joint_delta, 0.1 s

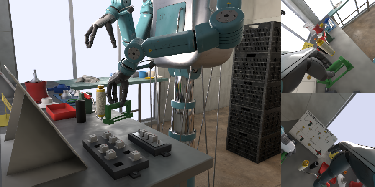R joints 21 -1 -28 130 -9 -115 22, 397 -102 341, 0 0 -100, 100 0 0, 96, tips 15 -12 123, 21 106 124, 4 106 125. L joints 38 29 -65 86 64 -48 -31, 410 66 120, 0 0 -100, -30 95 0, 16, tips 15 -31 124, 21 -62 126, 4 -62 125. Torso joints 540. Base. Camera 756 755 303, -53 -82 -19, -84 55 0

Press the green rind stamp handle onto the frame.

L465536523559416513628485t502482494i499513496m500506498 B500500500
